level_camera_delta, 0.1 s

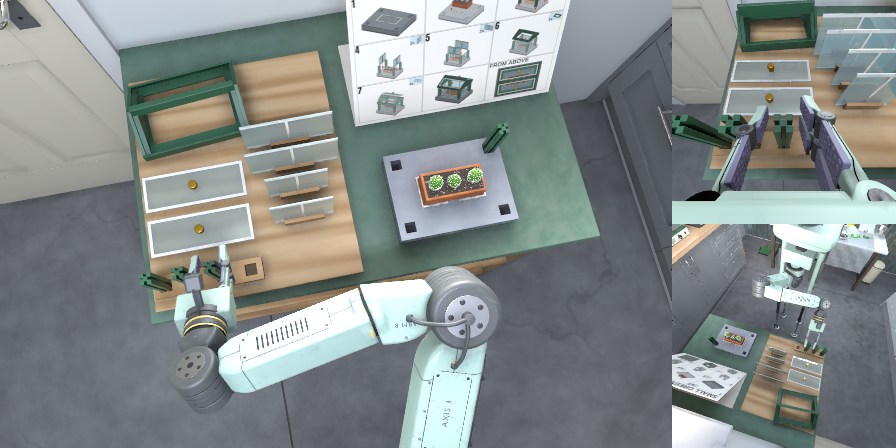R -212 904 132, -14 65 75, 98 1 18, 38. Base. Camera 1035, 1 98 22, 100 -1 0

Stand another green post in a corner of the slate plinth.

R500520500500499500500
